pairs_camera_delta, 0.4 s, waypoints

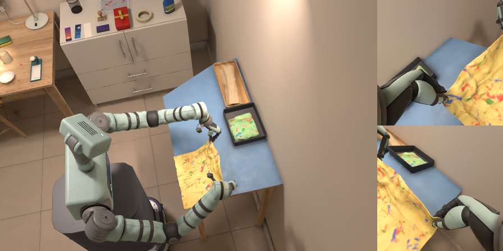R 167 289 1589, -26 33 91, 91 -23 34, 0, tips 12 35 105, 18 44 106, 4 43 106. L 118 71 1725, -15 72 68, -99 -4 -16, 0, tips 12 -34 105, 18 -42 105, 2 -39 106. Base. Camera 1616, -9 -52 -85

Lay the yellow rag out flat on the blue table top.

R: position x=-84 y=+24 z=-5 rotation rx=+4.6 ry=+18.0 rz=-17.1 grip=+1 thumb thumb_x=+1 thumb_y=+13 thumb_z=-5 index index_x=-1 index_y=-8 index_z=-3 middle middle_x=+0 middle_y=-5 middle_z=-3 | L: position x=-84 y=+25 z=-4 rotation rx=+5.8 ry=+20.7 rz=-11.8 thumb thumb_x=+2 thumb_y=-13 thumb_z=-4 index index_x=-1 index_y=+8 index_z=-3 middle middle_x=+1 middle_y=+5 middle_z=-2 | base forward=+0 left=+0 turn_left=+0.0
